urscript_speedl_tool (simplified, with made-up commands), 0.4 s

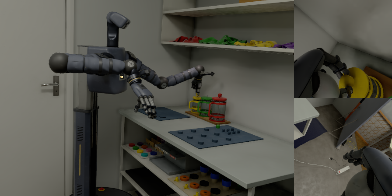R 8 325 1362, 0 100 0, 69 0 -72, 96, tips 15 -12 123, 21 106 124, 4 106 125, -13 107 122, -28 104 102. L 429 395 2418, 0 100 0, -4 0 -100, 21, tips 15 -28 124, 24 -64 125, 6 -64 125, -10 -40 66, -21 -39 60. Base. Camera 565, 1 19 98, 100 -5 0

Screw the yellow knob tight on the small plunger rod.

right: speedl(in_tool([0.000, 0.000, 0.000, 0.00, 0.00, 0.00]), a=5)
right: rq_move(0)
right: set_thumb([0.000, 0.000, 0.000])
right: set_index([0.000, 0.000, 0.000])
right: set_middle([0.000, 0.000, 0.000])
right: set_ring([0.000, 0.000, 0.000])
right: set_little([0.000, 0.000, 0.000])
left: speedl(in_tool([0.000, -0.001, 0.011, 0.00, 0.00, 0.00]), a=5)
left: rq_move(244)
left: set_thumb([0.003, -0.031, -0.009])
left: set_index([-0.002, 0.006, -0.004])
left: set_middle([0.000, 0.009, -0.006])
left: set_ring([0.000, 0.000, -0.006])
left: set_little([-0.001, 0.000, -0.005])
set_base([0.000, 0.000, 0.000])
